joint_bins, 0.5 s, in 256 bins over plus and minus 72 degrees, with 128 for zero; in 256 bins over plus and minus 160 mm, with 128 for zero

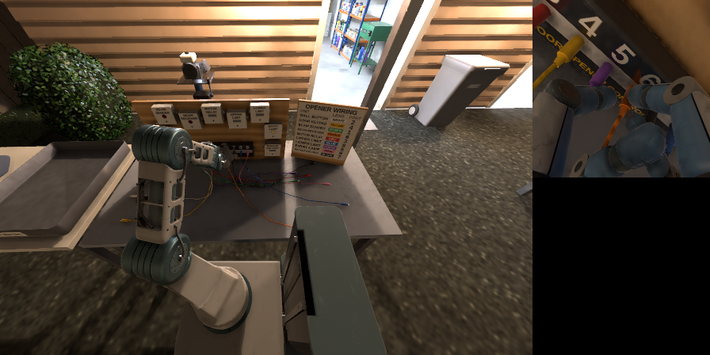R joints 26 75 33 113 -10 -20 80, 153 -642 97, 1 -81 -58, -100 -1 0, 21, tips 0 -20 158, 22 0 158, 0 20 158, 24 0 99. Torso joints 577. Base. Head -90 48. Camera -60 84 727, 0 -67 -74, -100 0 0

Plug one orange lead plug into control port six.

124 135 116 138 126 130 126 35 128 129 128 128 128 128 128 128 128 128 128 128 128 128 128 128 128 128
